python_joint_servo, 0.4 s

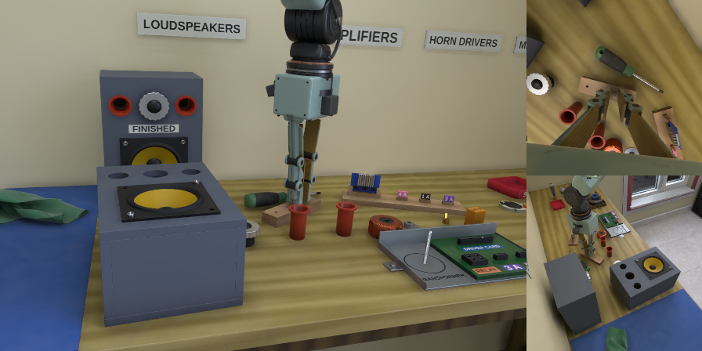R joints 46 57 81 0 42 95, 667 -662 49, 0 0 -100, 63 -77 0, 19. Torso joints 157. Camera -162 -335 369, 91 -27 -31, -27 -96 5
arm.servo_j([0.805, 0.990, 1.411, 0.002, 0.740, 1.650])
arm.gripper.move(0.019)
torso.move(0.157)

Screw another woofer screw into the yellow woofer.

arm.gripper.move(0.007)
